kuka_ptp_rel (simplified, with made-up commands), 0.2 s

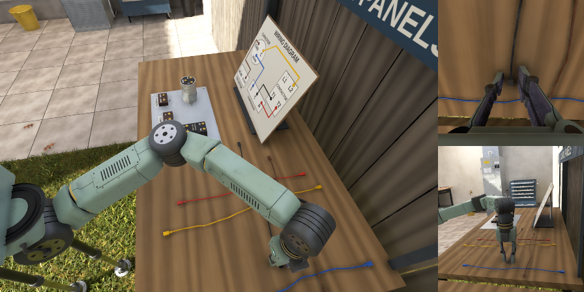R joints -14 103 87 82 77 95 -149, 737 -269 868, 0 0 -100, 98 -17 0, 28. Torso joints 572. Base. Camera 539 -326 1522, 25 57 -79, 91 -41 -1

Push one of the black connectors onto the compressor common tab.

PTP_REL {A1 -0.07, A2 0.00, A3 -0.03, A4 0.12, A5 0.04, A6 -0.08, A7 -0.05}
GRIP(0.0)
